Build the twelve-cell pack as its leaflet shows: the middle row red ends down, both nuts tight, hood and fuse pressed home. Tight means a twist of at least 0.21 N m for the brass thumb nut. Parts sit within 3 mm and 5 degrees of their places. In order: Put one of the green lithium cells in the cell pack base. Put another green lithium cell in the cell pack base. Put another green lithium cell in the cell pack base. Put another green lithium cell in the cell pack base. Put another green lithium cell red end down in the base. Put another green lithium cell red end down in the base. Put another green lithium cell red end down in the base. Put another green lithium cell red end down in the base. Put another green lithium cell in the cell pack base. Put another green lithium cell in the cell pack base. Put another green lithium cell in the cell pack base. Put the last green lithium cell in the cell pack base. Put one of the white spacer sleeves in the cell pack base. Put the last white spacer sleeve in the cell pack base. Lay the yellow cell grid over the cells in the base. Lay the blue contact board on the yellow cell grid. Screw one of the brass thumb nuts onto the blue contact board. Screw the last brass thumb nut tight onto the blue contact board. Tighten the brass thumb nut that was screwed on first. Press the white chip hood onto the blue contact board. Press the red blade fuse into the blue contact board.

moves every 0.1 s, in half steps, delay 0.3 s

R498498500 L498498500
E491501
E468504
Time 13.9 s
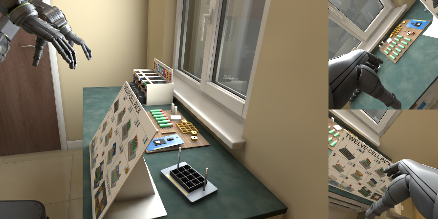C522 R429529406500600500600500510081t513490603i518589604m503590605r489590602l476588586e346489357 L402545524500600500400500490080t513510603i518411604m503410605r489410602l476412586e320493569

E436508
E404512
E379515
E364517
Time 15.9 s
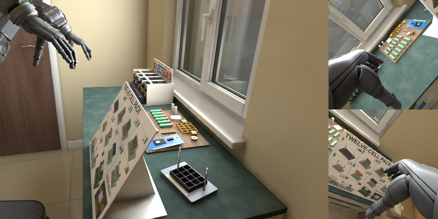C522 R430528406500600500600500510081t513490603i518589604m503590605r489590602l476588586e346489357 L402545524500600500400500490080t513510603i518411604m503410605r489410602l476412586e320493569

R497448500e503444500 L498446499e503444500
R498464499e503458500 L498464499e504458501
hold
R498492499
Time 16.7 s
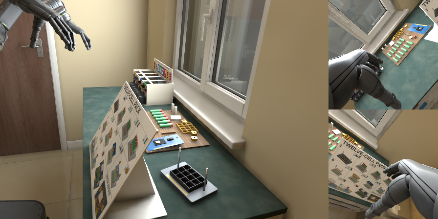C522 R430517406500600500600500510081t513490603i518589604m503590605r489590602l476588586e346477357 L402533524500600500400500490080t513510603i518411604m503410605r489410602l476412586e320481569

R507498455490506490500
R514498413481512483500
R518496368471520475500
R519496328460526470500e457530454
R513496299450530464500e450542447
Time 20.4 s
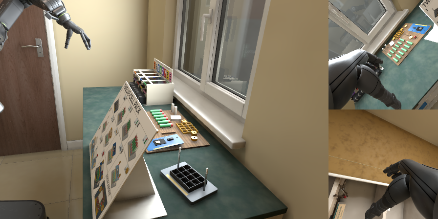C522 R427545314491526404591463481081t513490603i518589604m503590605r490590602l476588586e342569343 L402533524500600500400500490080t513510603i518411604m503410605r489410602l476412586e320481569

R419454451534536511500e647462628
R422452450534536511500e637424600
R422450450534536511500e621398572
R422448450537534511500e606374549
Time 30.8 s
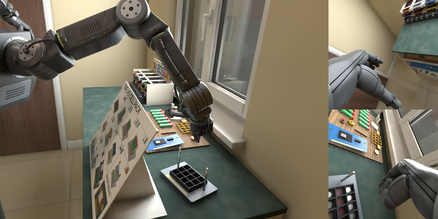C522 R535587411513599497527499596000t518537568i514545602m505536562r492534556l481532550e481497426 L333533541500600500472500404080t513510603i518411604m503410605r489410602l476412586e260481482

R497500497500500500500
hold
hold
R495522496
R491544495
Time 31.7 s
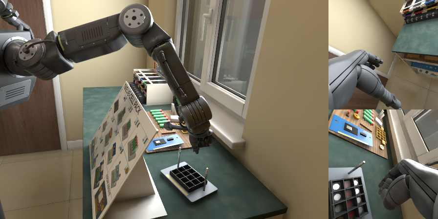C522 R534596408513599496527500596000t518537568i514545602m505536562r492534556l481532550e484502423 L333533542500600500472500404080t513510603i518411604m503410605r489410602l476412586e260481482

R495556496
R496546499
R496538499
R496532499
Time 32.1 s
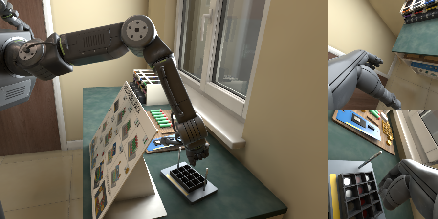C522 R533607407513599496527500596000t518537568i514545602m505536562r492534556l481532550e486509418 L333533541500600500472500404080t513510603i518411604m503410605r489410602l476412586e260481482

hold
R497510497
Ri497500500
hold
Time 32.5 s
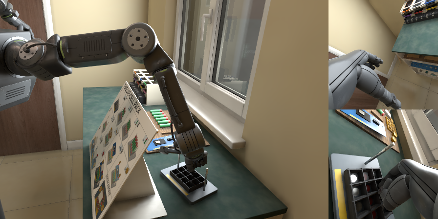C522 R532614407513599496527500596000t518537568i514544602m505536562r492534556l481532550e487513416 L333533542500600500472500404080t513510603i518411604m503410605r489410602l476412586e260481482

hold
Ri497500500
R502500501i497498499
R510500503i497496498
R519498505i498495497
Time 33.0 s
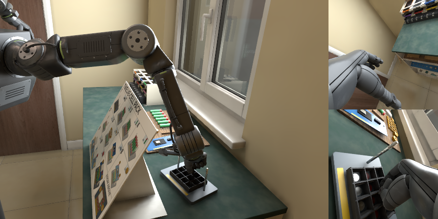C522 R532614407513599496527500596000t518537568i515542601m505536562r492534556l481532550e487514415 L333533542500600500472500404080t513510603i518411604m503410605r489410602l476412586e260481482

R527498508i499495497
R535498508
R538500507i498495497
R538504505i498496499
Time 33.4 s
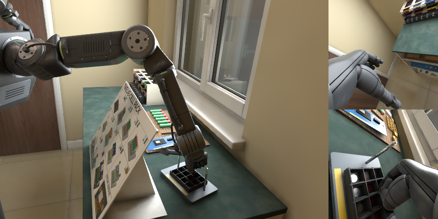C522 R533614408513599497527500596000t518537568i516537599m505536562r492534556l481532550e487515415 L332533542500600500472500404080t513510603i518411604m503410605r489410602l476412586e260481482

R541504503i498498501
R543504504i500500502
R536500506
R526490505i501501502
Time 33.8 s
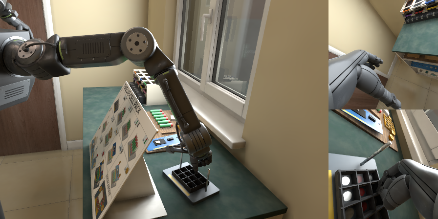C522 R537614410513599496527500596000t518537568i516530596m505536562r492534556l481532550e487516415 L332533542500600500472500404080t513510603i518411604m503410605r489410602l476412586e260481482

R514472502
R506450502i502500502e497468512
R500428500i502499501
R496406501i498507505
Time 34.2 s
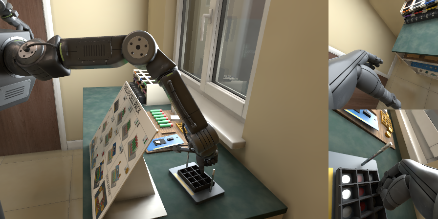C522 R542613410513599496528500596000t518537568i515529597m505536562r492534556l481532550e487518414 L333533541500600500472500404080t513510603i518411604m503410605r489410602l476412586e260481482

R486396506i498507505
R477398516i499506504
R468414526i499504502
R466434532
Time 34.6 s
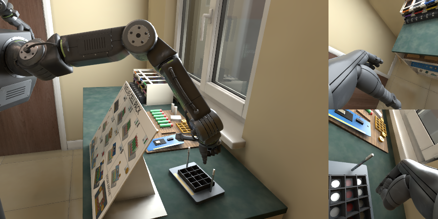C522 R543602411513599496527500596000t518537568i516533601m505536562r492534556l481532550e486511417 L333533542500600500472500404080t513510603i518411604m503410605r489410602l476412586e260481482

R472458525
Ri500502501
hold
Ri500501500
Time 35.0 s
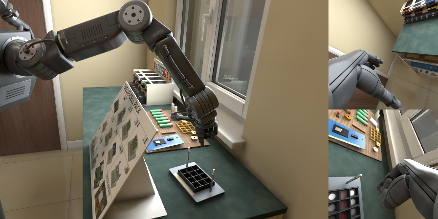C522 R539590414514599496528500596000t518537568i515539604m505536562r492534556l481532550e483500425 L333533542500600500472500404080t513510603i518411604m503410605r489410602l476412586e260481482

hold
hold
R496498499
Ri500501501
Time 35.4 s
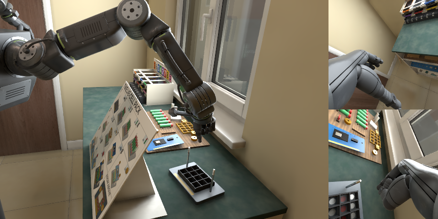C522 R537587416513599496527500596000t518537568i515539604m505536562r492534556l481532550e481497427 L333533541500600500472500404080t513510603i518411604m503410605r489410602l476412586e260481482

R501512488500504500500
R506534471500512500500
R512558458500516500500i499501500
R510578457500516500500
R508586465500514500500e520554452
R504586478i500499500e516552457
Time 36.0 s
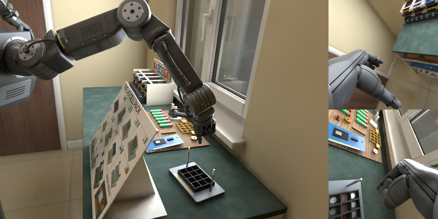C522 R537588415513599496528500596000t518537568i515539604m505536562r492534556l481532550e482499426 L333533542500600500472500404080t513510603i518411604m503410605r489410602l476412586e260481482

R501578490
R499566496i500500501
R498552499
R500540500
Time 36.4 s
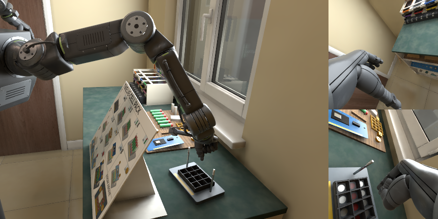C522 R539600409512599495536500593000t518537568i514540604m505536562r492534556l481532550e485507419 L333533541500600500472500404080t513510603i518411604m503410605r489410602l476412586e260481482

R507526504
R514514508
R523506515i500502501
R531504517i499503501
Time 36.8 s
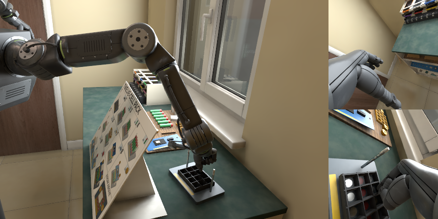C522 R540611409512599495537500593000t518537568i515539604m505536562r492534556l481532550e487514415 L333533542500600500472500404080t513510603i518411604m503410605r489410602l476412586e260481482

R532504518i499507503
hold
Ri497514507
Ri497516507
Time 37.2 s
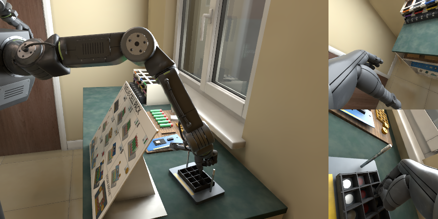C522 R542613410512599495538500593000t518536568i517529600m505536562r492534556l481532550e487516414 L332533541500600500472500404080t513510603i518411604m503410605r489410602l476412586e260481482

Ri496518508
Ri496520508
Ri496520507
R512506508i496522508
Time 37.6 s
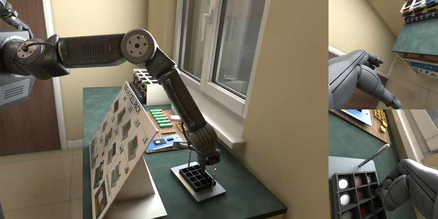C522 R544613411512599494538501593000t518535568i517527598m505536562r492534556l481532550e487517414 L332533541500600500472500404080t513510603i518411604m503410605r489410602l476412586e260481482

R520506512i495524508
R525506513i495526508
R525506515i495527508
R516506511i495529508
R502504501i495530508
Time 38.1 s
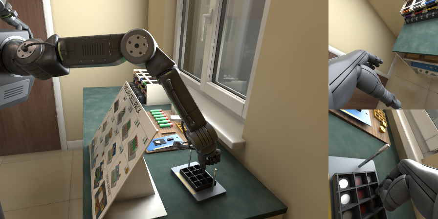C522 R544613411512599494538500593000t518535568i517528599m505536562r492534556l481532550e487517414 L332533541500600500472500404080t513510603i518411604m503410605r489410602l476412586e260481482

R491494495i494531508
R489478495i494532507
R492452498i495531506
R498424501i495531504
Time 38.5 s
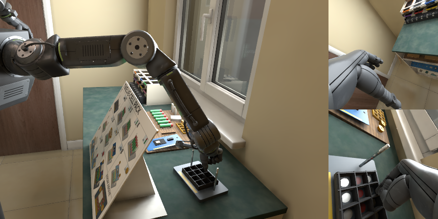C522 R546613412512599494538501593000t518535568i516530600m505536562r492534556l481532550e487518414 L332533541500600500472500404080t513510603i518411604m503410605r489410602l476412586e260481482

R495404505i497516502
R487390511i501492499e477424543
R477394521i502484498e471420544
R468410531i502485498
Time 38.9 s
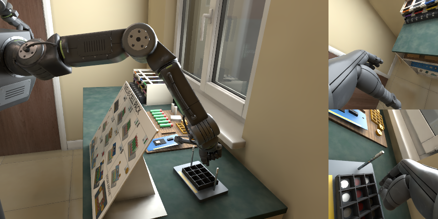C522 R544607412513599495537500593000t518537568i512558608m505536562r492534556l481532550e487512418 L333533541500600500472500404080t513510603i518411604m503410605r489410602l476412586e260481482

R470436531500500500500
R479464521i501494498
R489482509i501496499
hold
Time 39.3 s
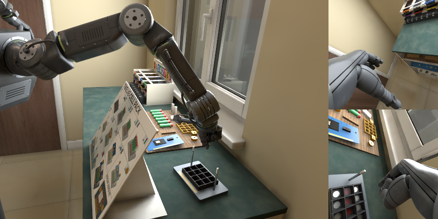C522 R543593414513599495537500593000t518537568i513549607m505536562r492534556l481532550e483500424 L333533542500600500472500404080t513510603i518411604m503410605r489410602l476412586e260481482

hold
hold
hold
hold
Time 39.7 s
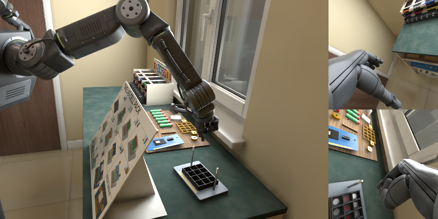C522 R540586417513599495538500593000t518537568i515541605m505536562r492534556l481532550e481496427 L333533542500600500472500404080t513510603i518411604m503410605r489410602l476412586e260481482

hold
R498498501
hold
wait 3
Rt499500502i499502501
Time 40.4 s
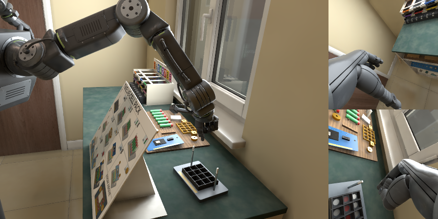C522 R540586418513599495537500593000t518537568i515541605m505536562r492534556l481532550e480496428 L333533541500600500472500404080t513510603i518411604m503410605r489410602l476412586e260481482

Rt499499514i498514503
Rt497484532i498531503
Rt496461533i499541499
Rt496456520i500534496l501500500
hold
Rt499485498
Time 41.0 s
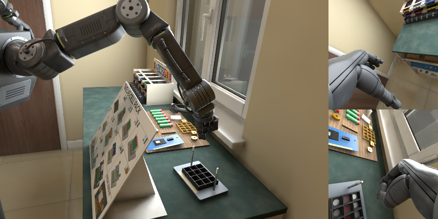C522 R540586418513599495537500593007t516530592i512562608m505536562r492534556l481532550e480496428 L333533542500600500472500404080t513510603i518411604m503410605r489410602l476412586e260481482

hold
hold
R490498528500494500500t500510501i500494501
R483498562501488502500t500512501i500489501
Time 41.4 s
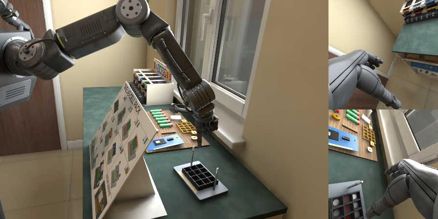C522 R540586418513599495537500593059t513491604i513589604m505536562r492534556l482532550e480496428 L333533542500600500472500404080t513510603i518411604m503410605r489410602l476412586e260481482

R473496596501480504500t500512501i500489501
R469496618501476504500t500512500i500488500
R465498629501474504500t500512500i500487500e479482552
R464502633503472505500t500512500i500488500e481490551
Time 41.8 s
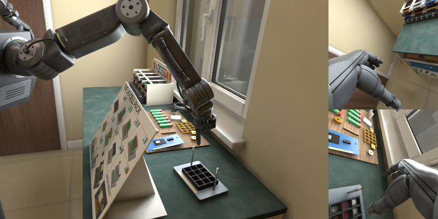C522 R538586423512599495534500594046t513500605i513580605m505536562r492534556l482532550e480495429 L333533541500600500472500404080t513510603i518411604m503410605r489410602l476412586e260481482

R464510633502470507500t500510500i500488500e486500550
R465520631502468507500t500508500i500495500e492512550
R467530630502466507500t500501500i500495500
R465538629502462507500t500503500
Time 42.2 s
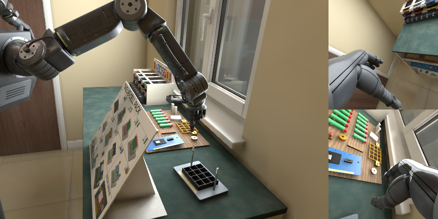C522 R533587444510599497520501598025t513514605i513565605m505536562r492534556l482532550e477492438 L333533542500600500472500404080t513510603i518411604m503410605r489410602l476412586e260481481

R466542628502460509500t500503499i500495499l500500499
R466544628502458509500t500502500i500499500
R469546624500458508500t500503499i500497499e493572575
R470546620500458508500t501507499i501493499m500500498r500500498l500501499e485590589
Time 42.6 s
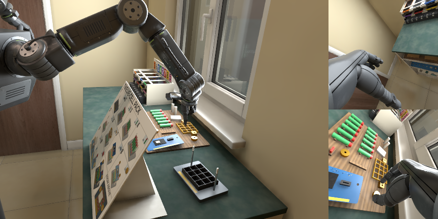C522 R528592465507600499501501600016t513519605i513559605m505536562r492534556l482532550e476495446 L333533542500600500472500404080t513510603i518411604m503410605r489410602l476412586e260481481

R470550612500464506500t500500501i500501500m500500501r500500499l500500501e476596591
R470554604501472504500t499498501m500500501r500500501e476594576
R473552588i499504501r500500501e479584560
R478546571l501500500e478570548
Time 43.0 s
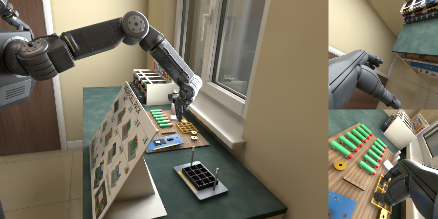C522 R524598482502600499481501598010t513523604i513555604m505536561r492534555l482533549e475506458 L333533542500600500472500404080t513510603i518411604m503410605r489410602l476412586e260481481

R485532546502498501500
hold
R495506509
hold
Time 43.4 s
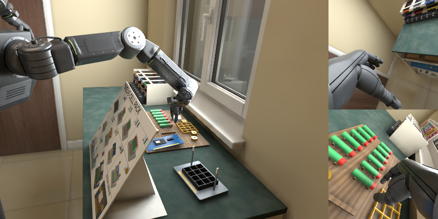C522 R520607499500600499469501595014t512521605i513558605m505536562r492534556l482533550e471519469 L333533542500600500472500404080t513510603i518411604m503410605r489410602l476412586e260481481

hold
hold
R492510498e496512507
R488520497e489524516
R488530497
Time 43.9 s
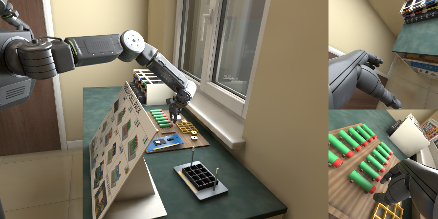C522 R519609501500600500469500595014t512521605i513558605m505536562r492534556l482533550e470522471 L333533542500600500472500404080t513510603i518411604m503410605r489410602l476412586e260481481

R492532498
R497524497
R499512498
hold
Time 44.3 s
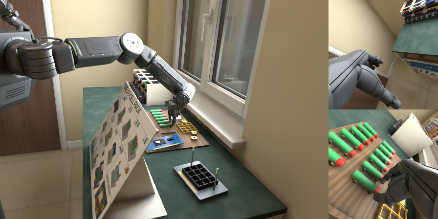C522 R518612501500600500469500595014t512521605i513558605m505536562r492534555l482533550e469525472 L333533542500600500472500404080t513510603i518411604m503410605r489410602l476412586e260481481

R498500499500502500500
hold
Ri500502500
hold
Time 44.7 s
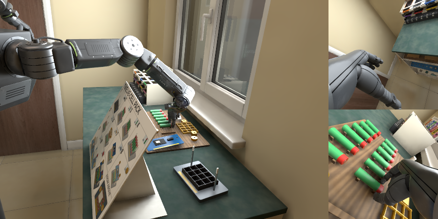C522 R517615501500600500469500595013t512521605i513557605m505536562r492534555l482533550e469527472 L333533541500600500472500404080t513510603i518411604m503410605r489410602l476412586e260481481

Rt501504499i500498500
Rt501507499i500496500
Rt500506500
Rt500499500i500496500
Ri500496500
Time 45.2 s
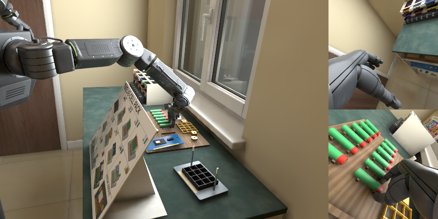C522 R517615501500600500470500595012t512521605i513557605m505536562r492534555l482533550e469527472 L333533542500600500472500404080t513510603i518411604m503410605r489410602l476412586e260481481

Ri500496500
Ri501495500
Rt501504499i500498499
Rt501506499i500497499m500500498r500500498l500500498
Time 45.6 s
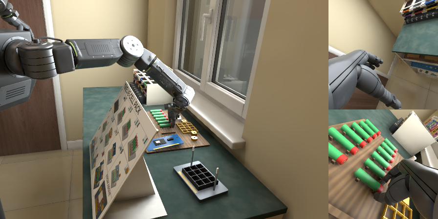C522 R517615501500600500470500595009t512522605i513552605m505536562r492534555l482533550e469527473 L333533542500600500472500404080t513510603i518411604m503410605r489410602l476412586e260481481

Rt501506499i501496498
R499498498m500500497r500500498
Rr500501498l500501498
Ri500496499m500500498
